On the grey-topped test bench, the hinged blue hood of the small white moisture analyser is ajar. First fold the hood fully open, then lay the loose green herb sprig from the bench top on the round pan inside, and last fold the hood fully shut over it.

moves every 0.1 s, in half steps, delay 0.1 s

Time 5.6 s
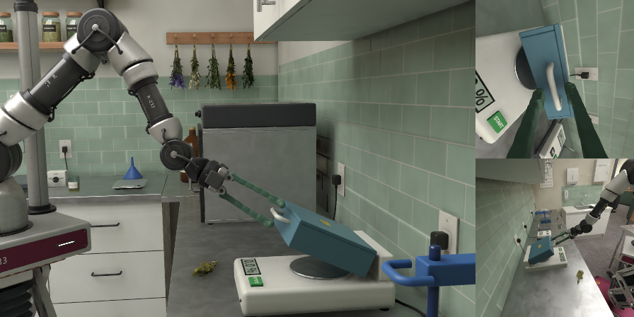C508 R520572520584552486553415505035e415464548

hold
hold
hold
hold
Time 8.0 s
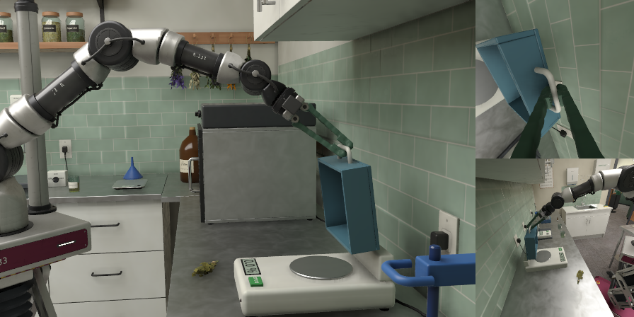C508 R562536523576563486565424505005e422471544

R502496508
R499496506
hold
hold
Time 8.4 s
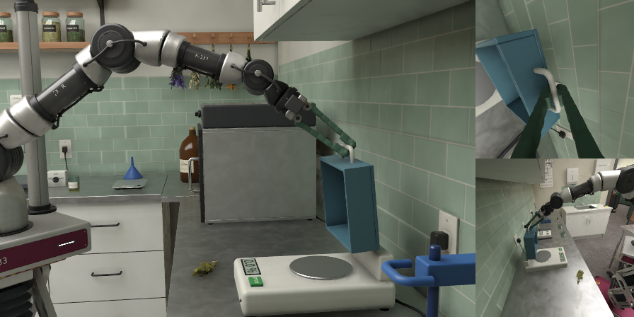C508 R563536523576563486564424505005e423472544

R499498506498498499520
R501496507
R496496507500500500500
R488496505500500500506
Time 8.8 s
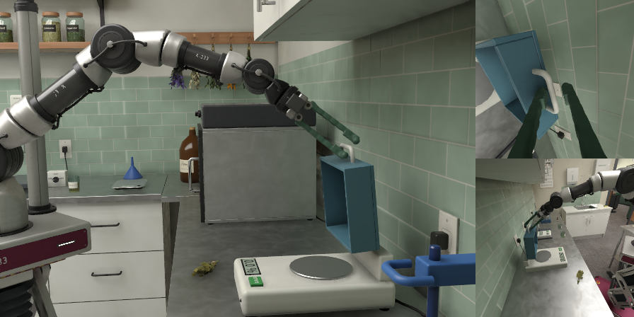C508 R563535524576563486564423506026e424473544

R474484506
R459474509500500500504e496494473
R434476508507500504500e481476460
R417488503515500510504
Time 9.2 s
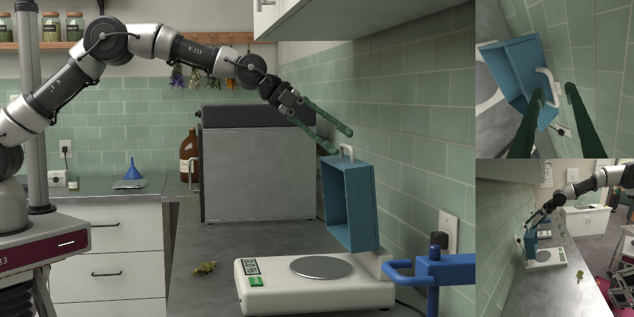C508 R557532525577563487564423505036e420468544

R417502503524498515500
R425516507529498518504
R426534515531498519500
R424548523532498517503
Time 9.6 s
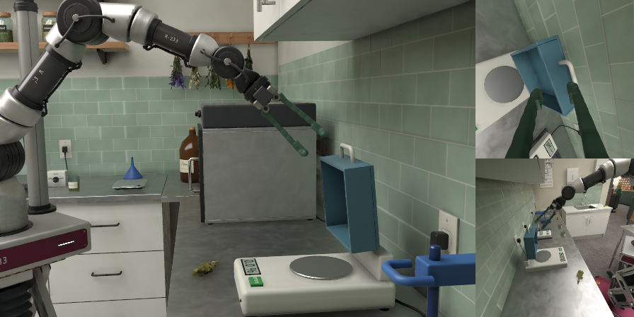C508 R541533525570572499571430492044e408457535

R421558528530498516500
R422566531527498517500
R427570533525498516500
R428574536524498515505
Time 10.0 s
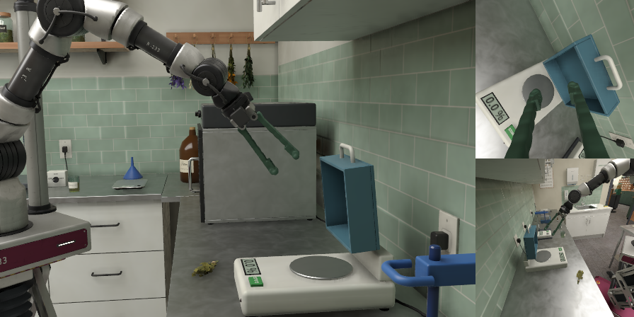C508 R524546531562577515578441479047e402454525

R428576536523498512500
R431572535523498512503
R431574535525498513500
R433574536528496515504
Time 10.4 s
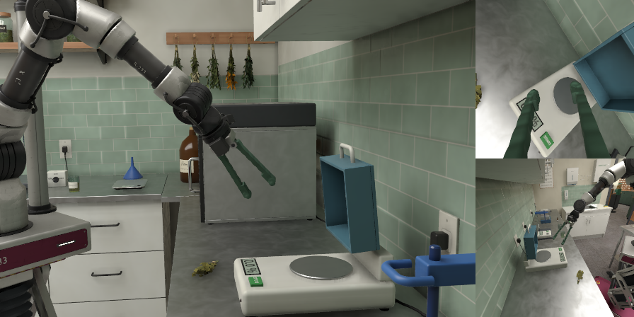C508 R509562538554579528583453471055e400455514

R434574535528496515500
R434576535528498515503
R432574538528498515500
R432572538528498515503
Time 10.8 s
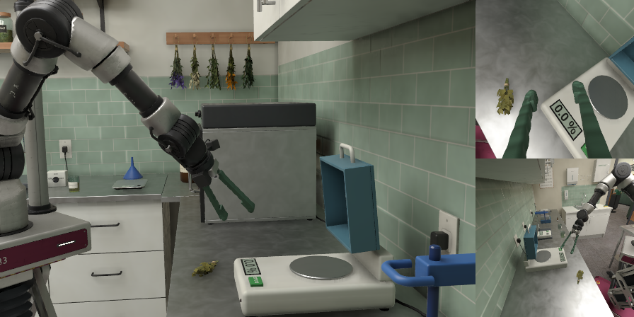C508 R495579546546577545588469464062e403465497

R431572535528498515500
R434572535528498515503
R434572535528498515500
R439566533525498513500
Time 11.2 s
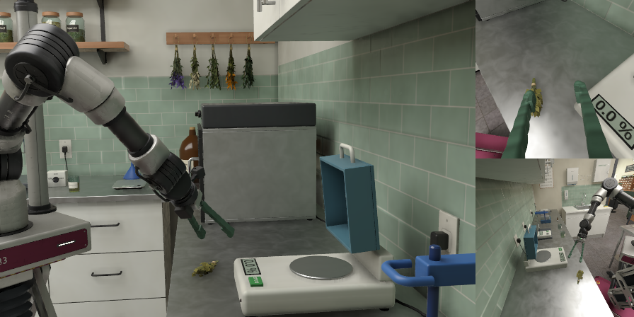C508 R481594554537570561591487460068e405482478

R449554527521500511500
R461540522516500509500
R477522513509498505500
R490506506502498501503
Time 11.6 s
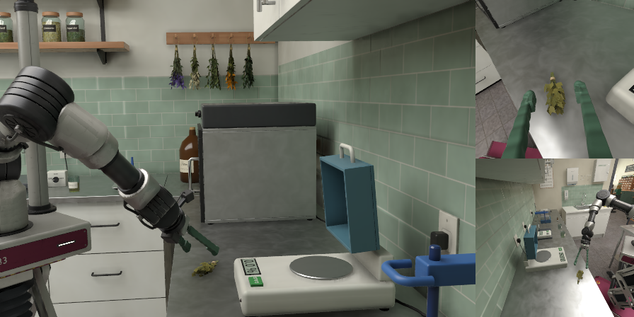C508 R472605559532564571591499460068e406502465

R496500503499500502503
hold
R499498502500500500500
hold
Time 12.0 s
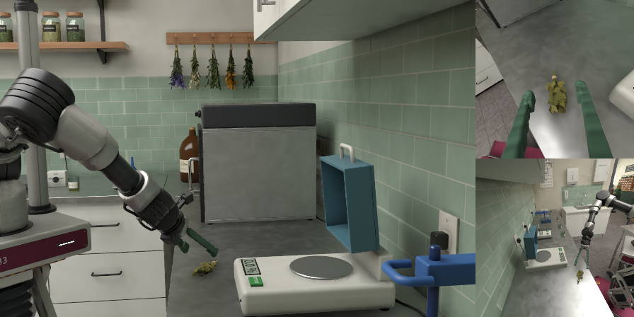C508 R471605559531564571592500460071e406503465

hold
R496500503
hold
hold
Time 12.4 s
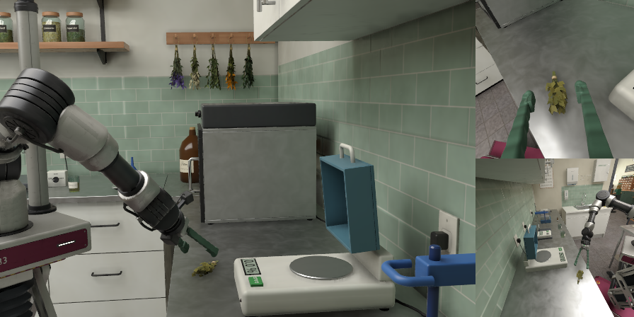C508 R471605559531564571592500460071e406503465

hold
hold
hold
R497500501
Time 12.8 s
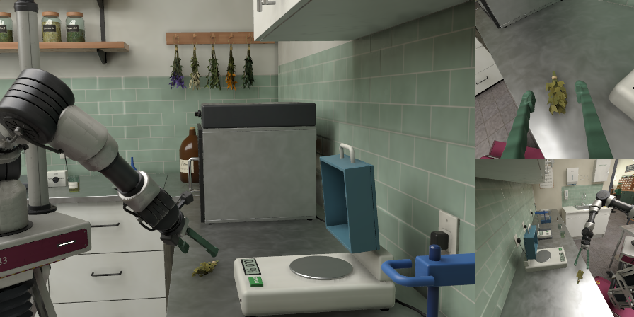C508 R471605559531564571592500460071e406503465

R497502501
hold
hold
R498498504
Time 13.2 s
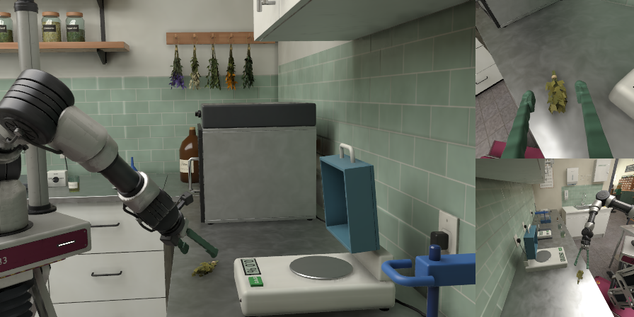C508 R471605558531564571592500460071e406503465

R499500506
R503512515
R508524527
R511532533500502500500
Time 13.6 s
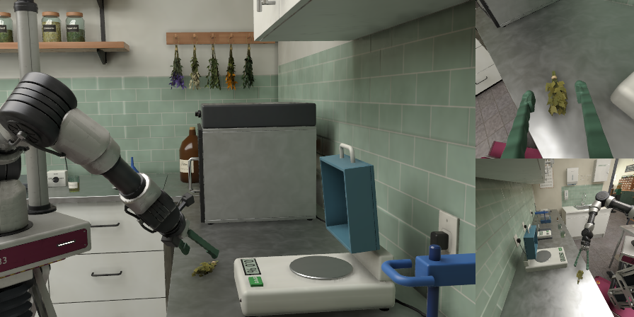C508 R472607560531564571592500460071e407505465

R510536533
R508534527
R507530520
R503528515
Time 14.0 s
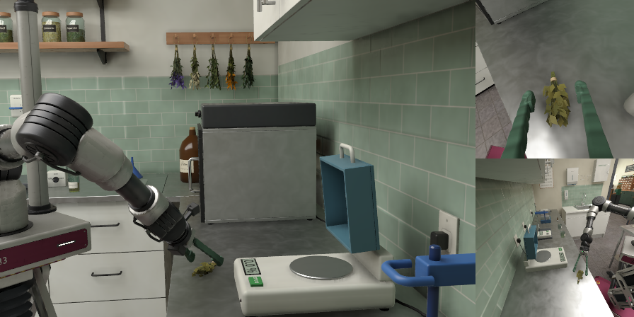C508 R475614566531563571591500460071e413514467

R501522512
R499512506
R498504504
hold
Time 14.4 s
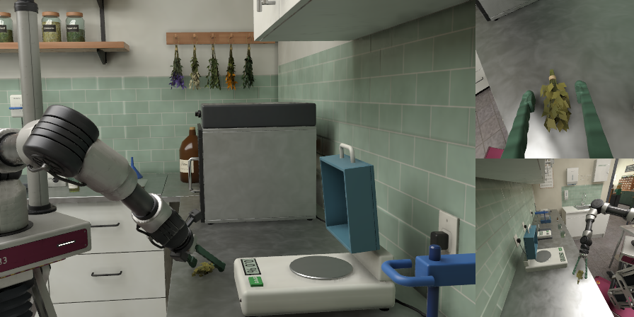C508 R475618568531563571591500459071e415519468

R496500503500500500460
R496498503500500500460
R496498503500500500460
R498500504500500500460
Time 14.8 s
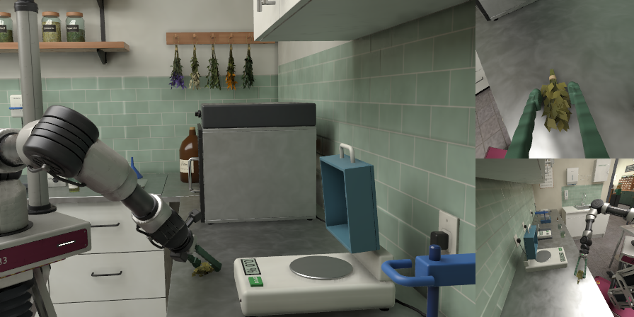C508 R475618568531563571591500460039e415519468

R498500504500500500490
R497500501500500500490
R497496501500500500490
R496480503
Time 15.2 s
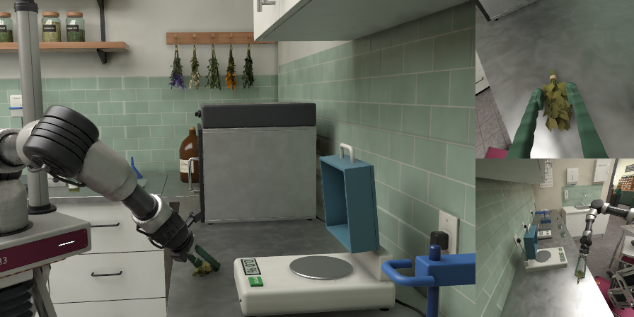C508 R475618568531563571591500460038e415519468

R498460504
R498442504
R497432505
R496434503
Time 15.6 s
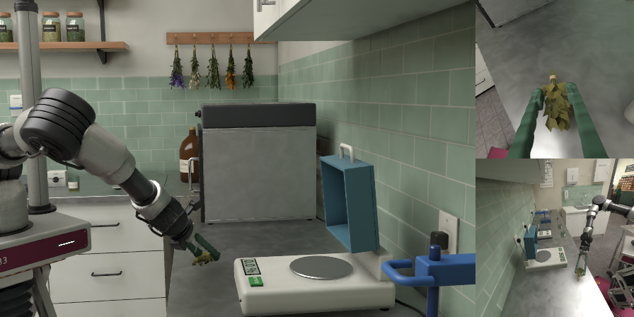C508 R475609568531564571591500459038e414511469

R498444504
R497466505
hold
hold
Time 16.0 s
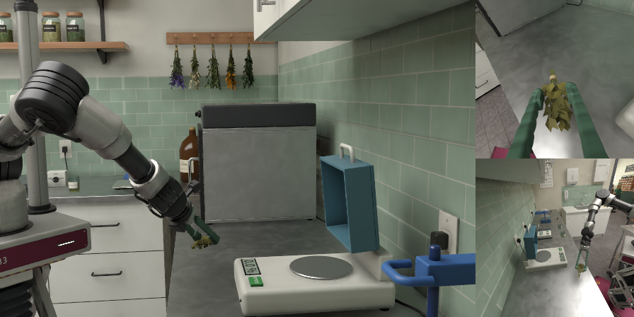C508 R475600568531564570591500460038e411500471

hold
R511482492500502500500
R528464481500504500500
R547454468500504500500e499464522
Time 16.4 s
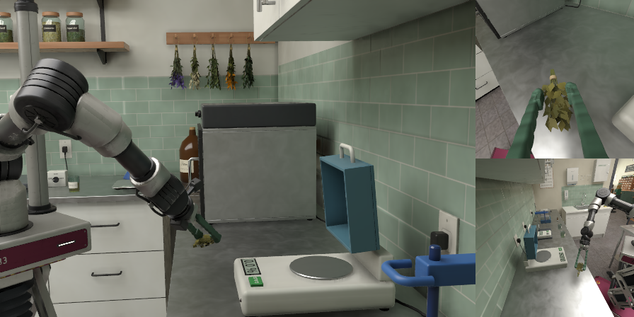C508 R477597566532563570591500459038e411498472

R561456458500506500500
R574468447500506500500
R580480441499508497500
R581492439499508497500
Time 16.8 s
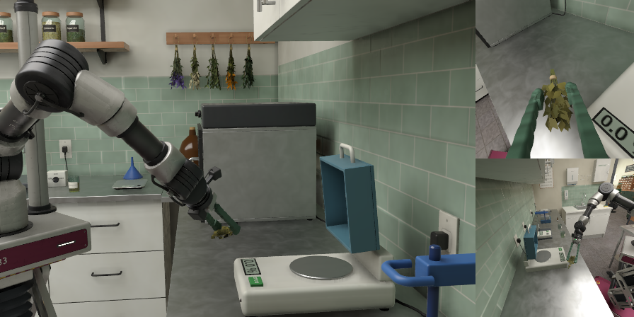C508 R492590556534564569589501455038e410490477

R582498437501508498500
R583500438500508500500
R584500437498508499500
R582498437499506497500
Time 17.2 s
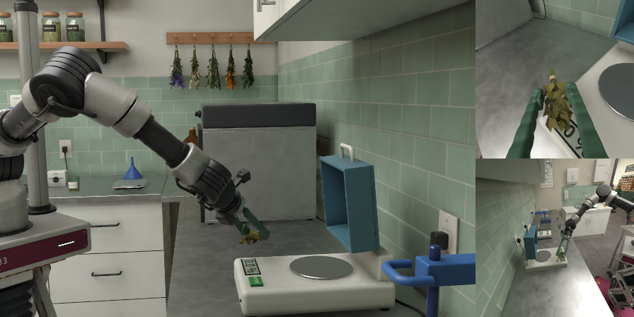C508 R510590542537564567587501451038e415492480

R582498437501508498500
R580502441501508498500e552584517
R580506445499508497500e553594520
R569516460
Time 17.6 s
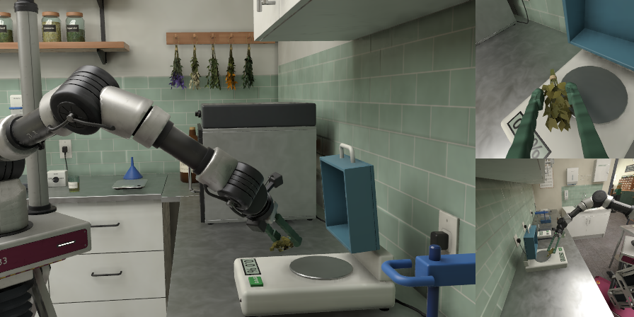C508 R529591528540563566585501447038e422501484

R559524480500504500500
R541530495
R526530503
R511526506
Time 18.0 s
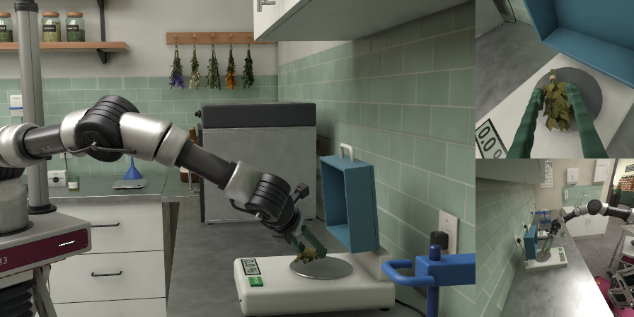C508 R541596523541564565584501446038e431515489

R502520505
R496510503
hold
hold
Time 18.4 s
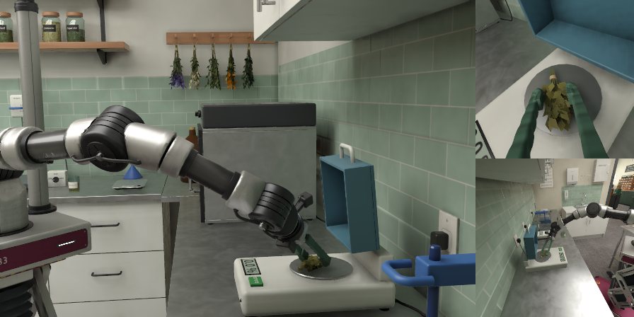C508 R542600523542564565584501446038e433520491

hold
hold
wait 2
R495496504
hold
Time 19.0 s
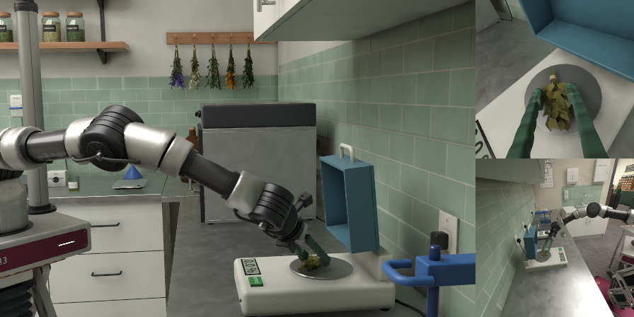C508 R542600523542564565584501446038e433520491

R494496503
hold
hold
R493494501501500498523
R492492498
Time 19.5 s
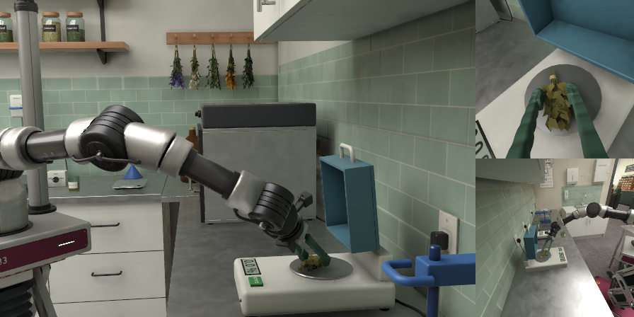C508 R542600523542564565584501446038e433520491

R490490497
R489486499
R490468497
R487446495498500499500
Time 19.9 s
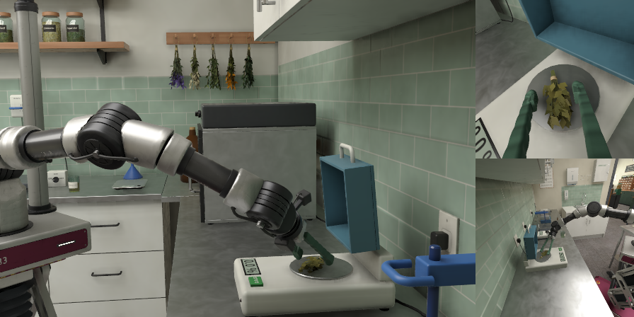C508 R542598522542563565584500446062e432519490

R477430501489498494500
R469424511482498488494
R469428515473496483500
R475430512468492483493
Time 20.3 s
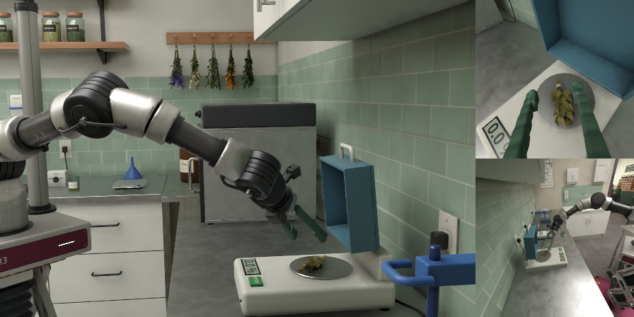C508 R537584522545567559584490447056e426503488

R485418508468492483500
R490404506469492481496
R491394504469494481500
R494390503468494483496
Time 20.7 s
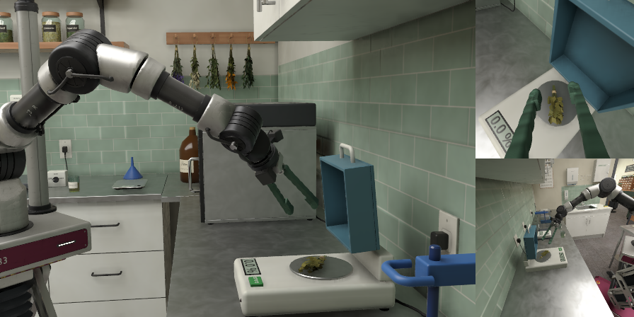C508 R535566523552572545584466457047e418482494

R496394503468492483500
R499400502469492481496e490474531
R502404501468492480500e493480530
R508412502468494480496e502488533
